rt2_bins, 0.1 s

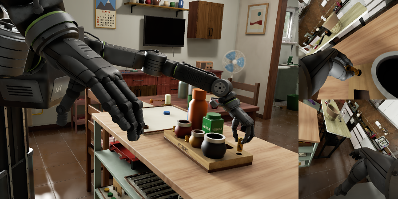R 355 -424 313, 2 1 -100, 98 -18 1, 81, tips 13 -17 100, 18 95 101, 3 95 102, -10 96 99, -24 93 82. L 694 178 93, 0 0 -100, -84 54 0, 11, tips 12 -26 104, 19 -48 106, 5 -51 105, -9 -36 47, -18 -35 42. Base. Camera 458 -749 426, -11 97 -21, 99 12 4

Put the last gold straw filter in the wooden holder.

0 128 128 128 128 128 128 0 128 128 128 128 128 128 128 128 128 128 128 128 128 128 128 128 128 127 126 128 128 255 128 128 128 128 128 128 128 128 128 128 128 128 128 128 128 128 128 128
